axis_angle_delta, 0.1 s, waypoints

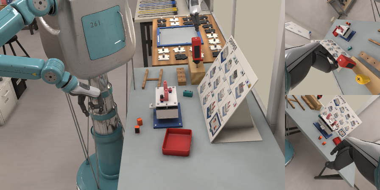R 332 -251 953, 0 0 -100, 57 82 0, 18, tips 15 24 125, 15 70 126, 6 43 74. L 291 414 1071, 13 12 -99, -62 78 1, 1, tips 15 -35 124, 16 -60 125, 7 -44 70. Base. Camera 1217 -763 1599, -65 56 -51, 69 72 -9

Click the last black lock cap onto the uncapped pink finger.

right position: 0.0 0.0 0.0; rotation: 0.26 0.41 0.87 0.3; gripper: 1.8; thumb: 0.0 0.0 0.0; index: 0.0 0.0 0.0
left position: -2.1 -5.5 -4.2; rotation: -0.67 0.50 0.55 3.0; gripper: 0.0; thumb: 0.0 -0.3 -0.1; index: 0.0 0.2 -0.1; middle: 0.0 0.0 0.0
base: 0.0 0.0 0.0
